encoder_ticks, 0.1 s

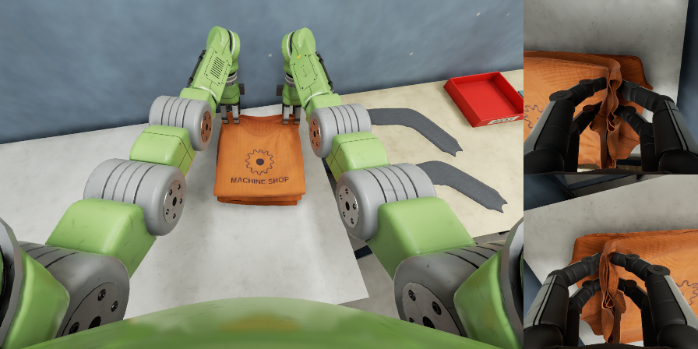R joints -9 57 5 28 140 120 -31, 652 -99 110, -14 0 -99, -99 2 14, 3, tips 18 -12 146, 18 7 144, -18 7 144, -18 -12 146. L joints -9 60 4 23 142 117 -31, 657 102 111, -14 0 -99, 99 -2 -14, 4, tips 19 9 144, 18 -11 146, -18 -11 146, -18 7 144. Torso joints 753. Base. Head 0 63. Camera 99 0 779, 45 0 -89, 0 -100 0
1942,2696,2100,2370,3642,3418,1697,3,18,-12,146,18,7,144,-18,7,144,-18,-12,146,1947,2726,2098,2315,3665,3377,1692,4,19,9,144,18,-11,146,-18,-11,146,-18,7,144,753,0,0,2048,2048,2766

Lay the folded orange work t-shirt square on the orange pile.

1942,2681,2115,2379,3635,3432,1690,0,18,3,139,18,-10,136,-18,-10,136,-18,9,135,1947,2701,2124,2326,3655,3396,1681,0,19,-1,139,18,10,135,-18,11,135,-18,-11,135,753,0,0,2048,2048,2765
